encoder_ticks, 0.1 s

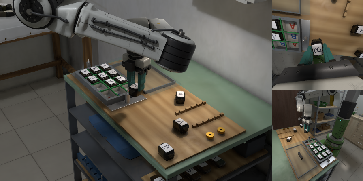R joints 40 73 -106 111 -112 81 52, 681 119 128, 0 0 -100, 38 -92 0, 36. Torso joints 493. Base. Camera 73 -993 871, 41 75 -52, 88 -47 1
2508,2877,838,3307,772,2974,2637,36,493,0,0,2048

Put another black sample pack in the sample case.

2461,2884,834,3305,777,2967,2570,34,493,0,0,2048
